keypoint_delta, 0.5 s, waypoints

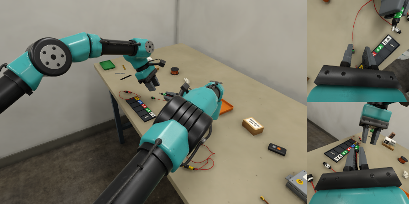R 46 505 728, -85 2 53, 45 -50 74, 9. L -18 506 822, 44 89 -12, -50 13 -86, 29. Camera 600, -2 59 81, 100 4 0

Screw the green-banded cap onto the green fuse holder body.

R500500500504496507496505493 L523537513460516517449523523
